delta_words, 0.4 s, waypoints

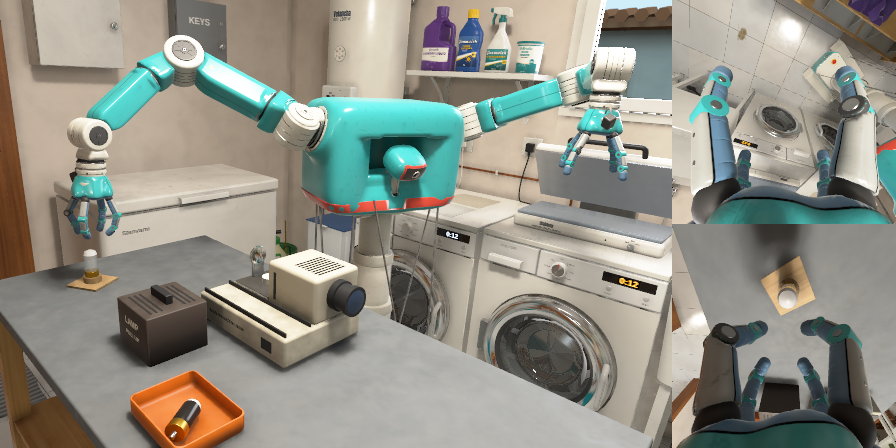R -532 356 1053, -3 100 -5, 100 3 6, 51, tips 0 -32 123, 33 0 123, 0 32 123, -33 0 124. L 559 162 1043, 0 100 0, -90 0 -43, 126, tips 0 73 123, 73 0 123, 0 -73 123, -73 0 123. Base. Camera 499, 1 29 96, 100 -5 0

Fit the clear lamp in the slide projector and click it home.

R left 23 down 22 away 32 tipaway 3 cw 2 tipright 1t500500500i500500500m500501500r500500500 L right 0
